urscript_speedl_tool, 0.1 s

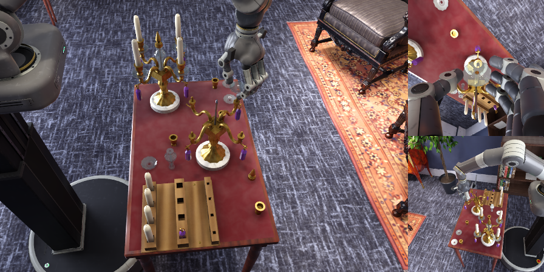R 121 637 729, -2 100 -2, 72 0 -69, 51, tips 0 -36 175, 30 32 178, 0 38 178, -30 32 178. Base. Camera 917, 2 78 63, 100 -2 0

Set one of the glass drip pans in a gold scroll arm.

speedl(in_tool([-0.058, 0.019, 0.011, 0.00, 0.00, 0.00]), a=5)
rq_move(194)
set_thumb([0.000, 0.000, 0.000])
set_index([0.000, 0.000, 0.000])
set_middle([0.000, 0.000, 0.000])
set_ring([0.000, 0.000, 0.000])
set_base([0.000, 0.000, 0.00])
